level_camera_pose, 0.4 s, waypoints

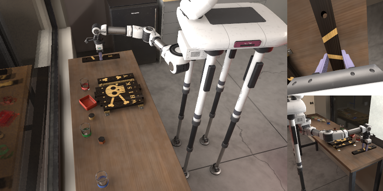R -325 1008 1497, 0 100 -1, -21 1 98, 41. Base. Camera 1073, 0 69 73, 100 0 0
R419752624500600499479501598041 B500500500

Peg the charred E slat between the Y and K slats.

R428740608500600500478500598026
